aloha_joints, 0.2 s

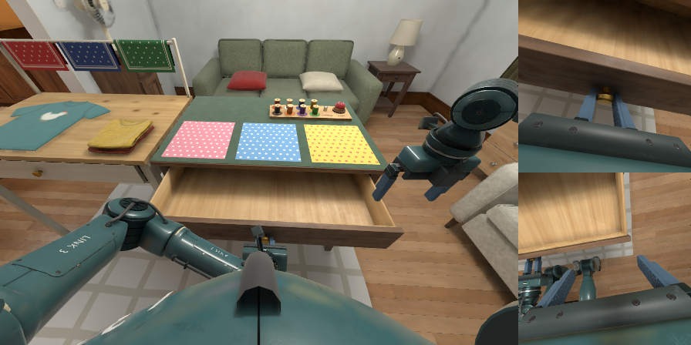R joints -28 119 22 121 109 -70 40, 369 -326 917, 0 0 -100, 0 -100 0, 110. L joints 56 10 -115 109 0 -95 112, 367 -19 694, 77 -5 -64, -6 -100 0, 27. Torso joints 316. Base. Head 0 45. Camera 111 0 1246, 71 0 -71, 0 -100 0
[0.983, 0.170, -2.008, 1.895, 0.008, -1.652, 1.959, 0.25, -0.486, 2.082, 0.387, 2.112, 1.895, -1.219, 0.702, 1.00, 0.316, 0.000, 0.000, 0.000, -0.001, 0.786]

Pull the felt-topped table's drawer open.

[0.973, 0.170, -2.013, 1.910, 0.000, -1.670, 1.963, 0.00, -0.484, 2.082, 0.386, 2.113, 1.894, -1.220, 0.703, 1.00, 0.316, 0.000, 0.000, 0.000, -0.002, 0.785]
